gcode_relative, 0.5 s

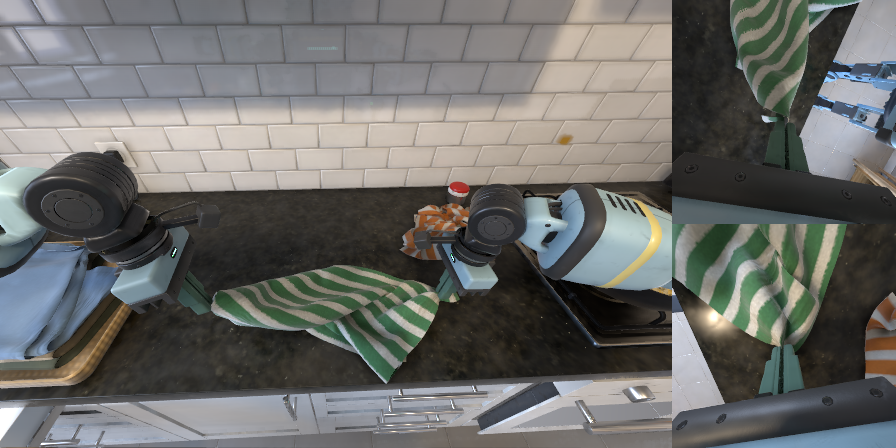R 426 -221 971, 1 7 -100, 100 6 2, 2. L 347 210 1061, -3 -22 -97, -97 -21 8, 2. Base. Head 0 42. Camera 143 0 1411, 74 0 -67, 0 -100 0

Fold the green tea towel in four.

T1 G91 G1 X9.7 Y4.8 Z52.1 A3.7 B-4.1 C-0.1 S0.6
T2 G91 G1 X27.4 Y12.8 Z29.0 A-1.4 B-6.7 C-2.9 S0.0
